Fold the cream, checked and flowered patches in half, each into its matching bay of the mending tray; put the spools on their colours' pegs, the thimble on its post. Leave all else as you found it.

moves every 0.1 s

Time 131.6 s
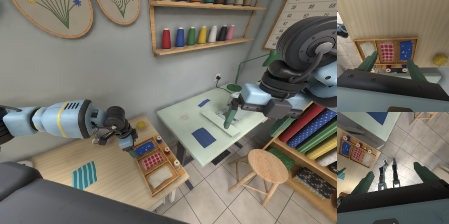C541 R557564302500600500597500477110e617543267 L458627325513599504471500596080e380555297

done
